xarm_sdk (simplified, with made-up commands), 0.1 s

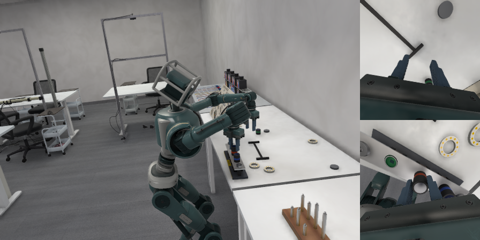R 327 -80 105, 0 1 -100, 61 -79 -1, 32. L 499 171 110, -1 0 -100, -44 90 1, 49. Base. Camera 13 -1384 747, 2 95 -32, 99 -6 -11
right.set_servo_cartesian([326.9, -80.2, 104.5, -179.7, -0.4, 37.6])
right.set_gripper_position(247)
left.set_servo_cartesian([499.1, 171.1, 110.2, 179.6, -0.4, -153.6])
left.set_gripper_position(378)
base.move(0.0, 0.0, 0.0)

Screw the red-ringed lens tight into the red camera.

right.set_servo_cartesian([323.6, -81.3, 105.5, -180.1, -0.1, 11.1])
right.set_gripper_position(215)
left.set_servo_cartesian([498.6, 170.4, 110.9, 179.6, -0.4, -153.6])
base.move(-0.2, -0.1, 0.0)
